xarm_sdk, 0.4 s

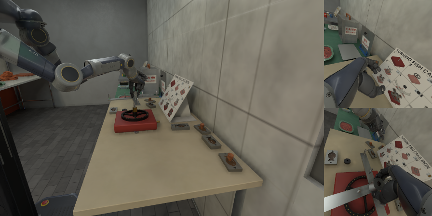R 575 187 195, -10 7 -99, 61 79 0, 24, tips 14 26 124, 26 67 126, 6 65 125, -10 43 56, -22 42 51. L 664 446 249, 77 -27 -57, -33 -95 0, 43, tips 15 -18 124, 24 -75 125, 6 -75 125, -10 -40 66, -21 -40 59. Base. Camera 554 -804 443, 18 93 -33, 98 -19 0
right.set_servo_cartesian([575.3, 187.0, 195.2, -179.9, -7.2, 142.6])
right.set_gripper_position(216)
right.move_thumb(13.6, 26.4, 124.2)
right.move_index(25.6, 66.6, 125.6)
right.move_middle(6.2, 64.9, 125.0)
right.move_ring(-10.0, 43.2, 55.8)
right.move_little(-21.8, 41.7, 51.0)
left.set_servo_cartesian([663.7, 445.8, 248.9, 179.9, -54.9, -18.9])
left.set_gripper_position(379)
left.move_thumb(14.6, -17.6, 124.1)
left.move_index(24.1, -75.5, 124.9)
left.move_middle(6.5, -75.4, 125.1)
left.move_ring(-9.9, -40.0, 66.0)
left.move_little(-21.2, -39.5, 59.2)
base.move(0.0, 0.0, 0.0)

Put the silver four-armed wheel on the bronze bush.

right.set_servo_cartesian([575.0, 186.5, 189.9, -180.0, -7.2, 142.6])
right.set_gripper_position(87)
right.move_thumb(18.9, 61.2, 109.4)
right.move_index(21.1, 44.5, 116.9)
right.move_middle(5.8, 51.0, 118.8)
right.move_ring(-10.2, 43.5, 55.6)
right.move_little(-21.4, 41.7, 51.0)
left.set_servo_cartesian([663.1, 445.6, 249.5, 180.0, -55.0, -19.0])
left.set_gripper_position(374)
left.move_thumb(14.9, -17.4, 124.1)
left.move_middle(6.5, -75.0, 125.0)
left.move_ring(-10.0, -39.9, 66.0)
left.move_little(-21.0, -39.6, 59.3)
